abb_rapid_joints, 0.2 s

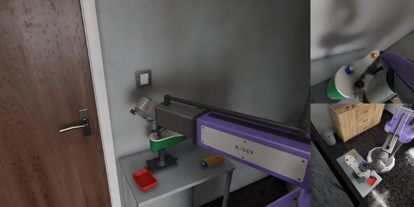R joints -19 86 154 -37 -83 86, 708 117 206, -2 0 -100, 44 -90 -1, 0, tips 15 34 122, 16 61 122, 7 32 75, -8 28 68, -16 30 59. Torso joints 694. Base. Camera -53 488 755, 83 -39 -41, -43 -90 -2
MoveAbsJ [-19.2,85.8,154.1,-36.6,-82.9,86.3], vmax, fine, tool0;
g_MoveTo 0.0;
Set_thumb [15.5,33.7,122.0];
Set_index [16.5,61.5,122.2];
Set_middle [6.9,31.8,74.7];
Set_ring [-8.2,28.5,68.2];
Set_little [-16.3,30.2,58.7];
Set_torso [694.4];
Set_base [0.0,0.0,0.0];

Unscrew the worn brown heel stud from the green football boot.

MoveAbsJ [-16.5,85.4,103.5,-31.1,-63.8,59.1], vmax, fine, tool0;
g_MoveTo 0.3;
Set_thumb [17.3,51.0,115.5];
Set_index [17.8,50.2,119.1];
Set_middle [6.8,31.4,71.8];
Set_ring [-8.3,28.1,64.6];
Set_little [-15.5,30.2,58.2];
Set_base [0.2,-0.1,0.0];
